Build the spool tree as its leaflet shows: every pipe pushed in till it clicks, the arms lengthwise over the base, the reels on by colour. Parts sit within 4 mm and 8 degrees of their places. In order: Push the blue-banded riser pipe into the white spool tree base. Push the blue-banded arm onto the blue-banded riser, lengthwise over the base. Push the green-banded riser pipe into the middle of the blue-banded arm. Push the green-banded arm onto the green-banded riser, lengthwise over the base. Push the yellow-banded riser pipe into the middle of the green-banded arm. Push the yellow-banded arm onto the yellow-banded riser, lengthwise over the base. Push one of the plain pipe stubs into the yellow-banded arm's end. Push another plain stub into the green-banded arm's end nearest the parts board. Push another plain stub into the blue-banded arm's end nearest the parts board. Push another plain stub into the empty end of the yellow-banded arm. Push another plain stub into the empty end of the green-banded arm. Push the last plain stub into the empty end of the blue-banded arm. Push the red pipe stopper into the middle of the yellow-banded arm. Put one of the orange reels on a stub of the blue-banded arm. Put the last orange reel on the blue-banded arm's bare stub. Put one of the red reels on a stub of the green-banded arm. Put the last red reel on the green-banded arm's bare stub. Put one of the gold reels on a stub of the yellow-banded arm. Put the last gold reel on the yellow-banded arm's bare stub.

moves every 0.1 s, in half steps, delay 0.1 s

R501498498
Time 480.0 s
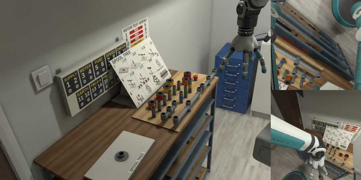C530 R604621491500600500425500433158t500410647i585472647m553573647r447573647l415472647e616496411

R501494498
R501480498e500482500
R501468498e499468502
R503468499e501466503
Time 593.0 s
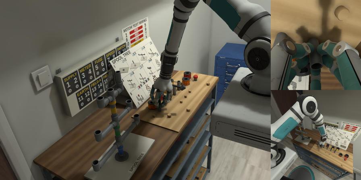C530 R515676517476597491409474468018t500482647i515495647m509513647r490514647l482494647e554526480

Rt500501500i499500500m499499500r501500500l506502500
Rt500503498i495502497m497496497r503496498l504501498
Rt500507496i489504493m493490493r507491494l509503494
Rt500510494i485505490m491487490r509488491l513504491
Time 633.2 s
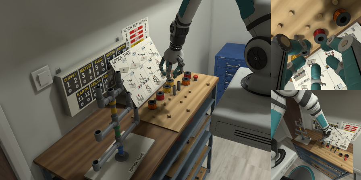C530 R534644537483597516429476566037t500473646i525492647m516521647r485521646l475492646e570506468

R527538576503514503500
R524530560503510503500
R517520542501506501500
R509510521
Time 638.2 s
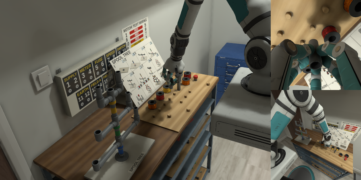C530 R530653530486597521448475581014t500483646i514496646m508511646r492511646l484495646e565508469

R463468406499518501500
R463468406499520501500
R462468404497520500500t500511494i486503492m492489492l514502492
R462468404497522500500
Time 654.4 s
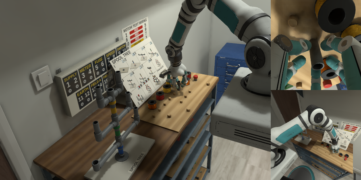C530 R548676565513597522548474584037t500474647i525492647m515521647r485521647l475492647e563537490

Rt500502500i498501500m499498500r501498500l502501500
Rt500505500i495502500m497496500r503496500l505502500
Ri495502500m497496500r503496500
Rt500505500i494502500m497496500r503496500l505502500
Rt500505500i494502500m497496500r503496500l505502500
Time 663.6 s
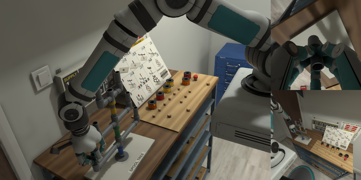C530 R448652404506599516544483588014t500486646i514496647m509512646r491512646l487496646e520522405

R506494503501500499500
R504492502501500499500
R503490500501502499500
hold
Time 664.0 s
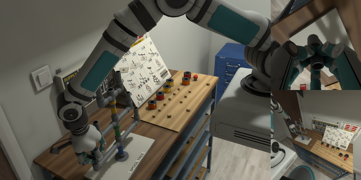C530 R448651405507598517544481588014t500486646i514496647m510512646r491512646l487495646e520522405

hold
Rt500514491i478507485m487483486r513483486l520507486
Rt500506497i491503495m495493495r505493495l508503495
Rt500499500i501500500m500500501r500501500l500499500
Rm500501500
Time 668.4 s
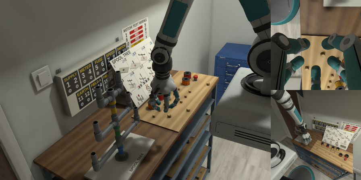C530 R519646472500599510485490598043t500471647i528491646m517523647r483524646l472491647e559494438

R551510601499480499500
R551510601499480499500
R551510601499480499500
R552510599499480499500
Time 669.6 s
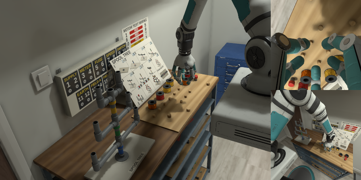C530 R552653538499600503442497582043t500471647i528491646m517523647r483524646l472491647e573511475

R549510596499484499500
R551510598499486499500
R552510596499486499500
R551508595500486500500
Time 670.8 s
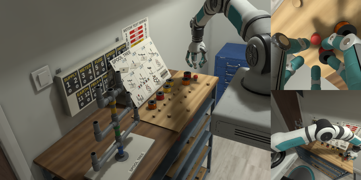C530 R579660590499600499424500565043t500471647i528491646m517523647r483524646l472491647e586550500

hold
hold
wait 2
R499496496
R497496494
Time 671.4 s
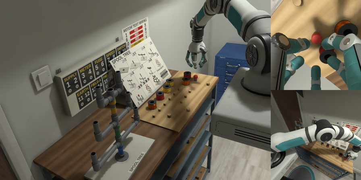C530 R579660590499600499424500565043t500471647i528491646m517523647r483524646l472491647e586549500

hold
hold
hold
R500508497
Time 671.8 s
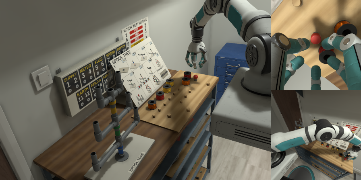C530 R578660590499600500424500565043t500471647i528491646m517523647r483524646l472491647e586549500

R500522497
R500540500
R499556501
R500562500
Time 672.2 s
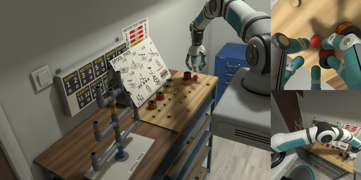C530 R578670591500600499424500565043t500471647i528491646m517523647r483524646l472491647e586556502

R499558499
R500544497
R500528497
R501512499
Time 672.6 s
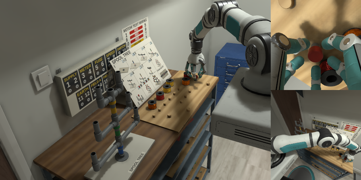C530 R578679591500600499424500565043t500471647i528491646m517523647r483524646l472491647e585565503

hold
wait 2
Rt500503500i497501500m498497500r502498500l504501500
Rt500505500i496502500m497496500r503496500l505502500
Rt500505500i496502500m497496500l505502500
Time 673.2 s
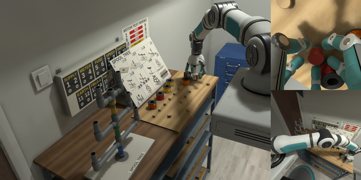C530 R578679591499600500424500565040t500472647i527491646m516522647r483523646l474491647e585565503

Rt500505500i496502500m497495500r503496500l505502500
Rt500505500i495501500m497495500r503496500l505502500
Rt500505500i495501500m497495500r503496500l506502500
Rt500505500i495501500m496495500r503496500l506502500
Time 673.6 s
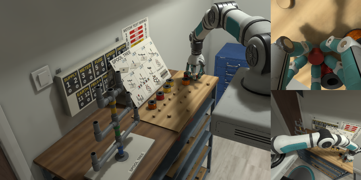C530 R578679591499600500424500565028t500479647i522493647m513517647r487519647l479493647e585565503

Rt500505500i495502500m496495500r503496500l506502500
Rt500500499i495502500m499499499r503496500l501500499
Rt500505497i495502497m495493496r503495497l508502496
Rt500512493i485505491m489485489r509487491l518506489
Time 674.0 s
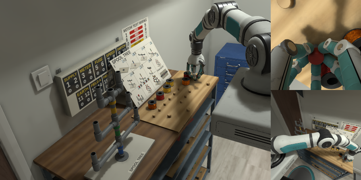C530 R578679591499600500424500565024t500480647i519494648m512516648r489516648l481494648e585565503

Rt500519490i477508484m484478483r514480484l526509483
R500490497t500520489i475508483m482476481r515479483l528509481
R500476497m483477481
R499458496500498500500
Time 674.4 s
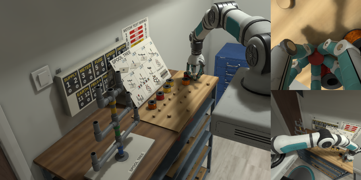C530 R578677591499600500424500566020t500482646i517494646m511515647r490515646l483495647e585563503

R499444493
R491436479500496500500
R479430457500494500500
R468432437500494500500
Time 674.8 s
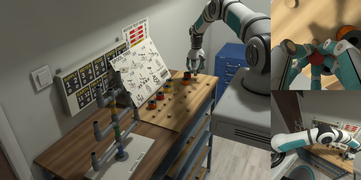C530 R576667588499600500423500563020t500482646i517494646m511515647r490515646l483495647e584548500

R463440420500492500500
R456450410500492500500
R455452408499490499500
R453454409497490500500
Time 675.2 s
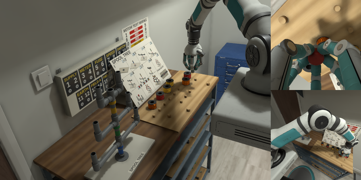C530 R567654570500600501419499559020t500482646i517494646m511515647r490515646l483495647e580526489

R455454411499490501500
R455454408499488501500
R455452408499488499500
R453452409499488499500
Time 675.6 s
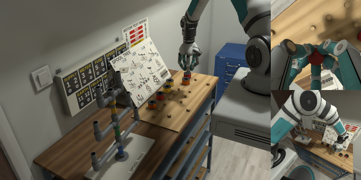C530 R557645551500600500414500552020t500482646i517494646m511515647r490515646l483495647e576511476

R453454409499486501500
R456454410499486501500
R456454410497486500500
R455454411497486500500
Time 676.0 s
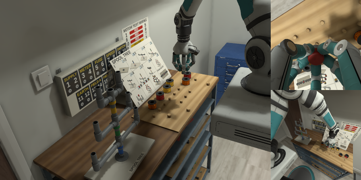C530 R547635531500600500410500543020t500482646i517494646m511514647r490515646l483495647e573499461

R455454411499486501500
R455454411499486501500
R455454411499486501500
R455454411499486499500
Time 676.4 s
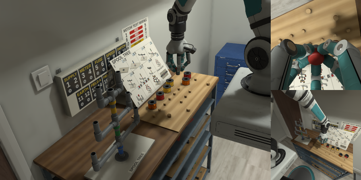C530 R537625511500600500405500533020t500482646i517494646m511514647r490515646l483495647e574491445

R455454411499486499500
R455454411499486501500
R457454411499486501500
R456454412499486501500
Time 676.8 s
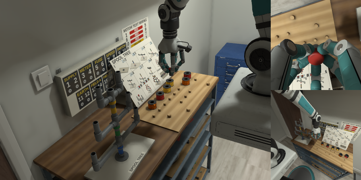C530 R525614489500600501402500521020t500482646i517494646m511514647r490515646l483495647e578487430

R454454414497486500500
R453454412497486500500
R453454412499486501500
R456454412499488501500
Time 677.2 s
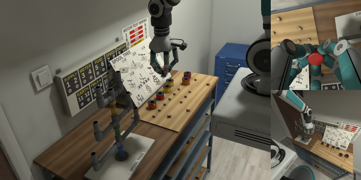C530 R515604469500600501401500511020t500482646i517494646m511514647r490515646l483495647e584485420

R456454412497488500500
R450454415497488500500
R444454418499488501500
R436458426499490501500
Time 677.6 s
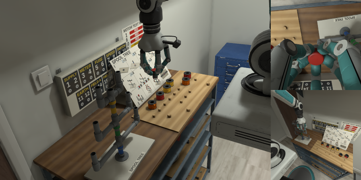C530 R505596452500600501400500503020t500482646i517494646m511514647r490515646l483495647e588484417

R424460437497490500500
R411464452497490500500
R401470467499490501500
R400478481499492501500
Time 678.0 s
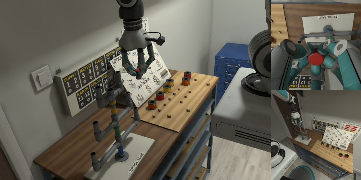C530 R488587439501600500400501495020t500482646i517494646m511514647r490515646l483495647e577486418

R408482493499494501500
R428486499499496501500
R450492503499496501500
R473494501
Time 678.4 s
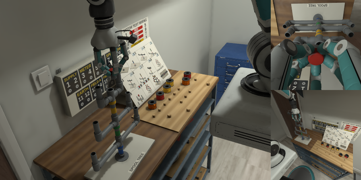C530 R469584437501600500400501491020t500482646i517494646m511514647r490515646l483495647e563489420

R492496500
hold
R504498502
hold
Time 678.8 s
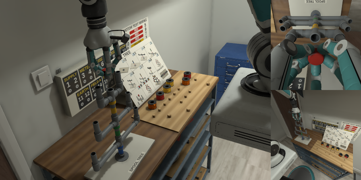C530 R466584437500600500401500490020t500482646i517494646m511514647r490515646l483495647e562490420

hold
R504498502i475507483m483478482l527507482
R506498503
R507498504
hold
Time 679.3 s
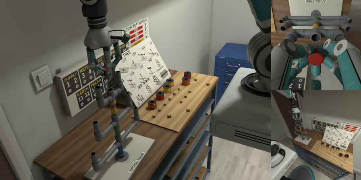C530 R467584438500600500401500490020t500482646i517494646m511514647r490515646l483495647e562490420

hold
hold
R504510499501500499500
R504522499
R503536497503500497500
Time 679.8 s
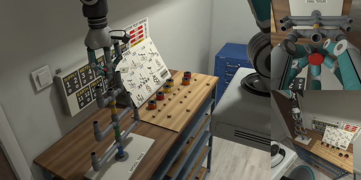C530 R467587438501600500401501490020t500482646i517494646m511514647r490515646l483495647e561490421

R503542497504500499500
R504538499
R504526502
R504518502500500500500
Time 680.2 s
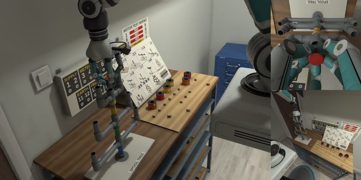C530 R467594437502600502401502490020t500482646i517494646m511514647r490515646l483495647e558491421

R504514502
R503508500
hold
hold
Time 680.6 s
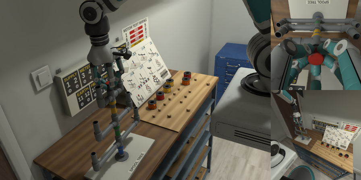C530 R467597437502600502401502490020t500482646i517494646m511514647r490515646l483495647e557492421

hold
R504510502
R504524502
R503530500
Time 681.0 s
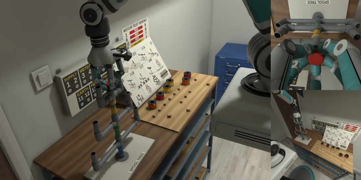C530 R467600438502600502401502490020t500482646i517494646m511514647r490514646l483494647e556492421

R503528500
R506530500i476508484m483477482l527509482
hold
R504518502
